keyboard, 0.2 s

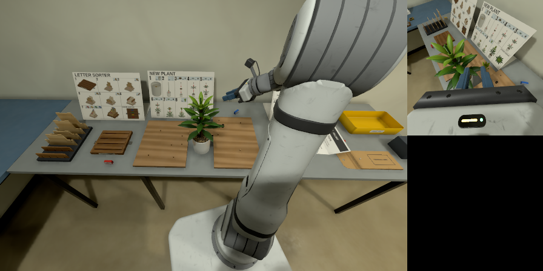R 102 407 581, -68 60 42, 52 0 85, 25. Base. Camera 739, 0 75 66, 100 0 0

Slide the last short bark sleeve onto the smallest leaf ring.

> d20 f35 w18 e1
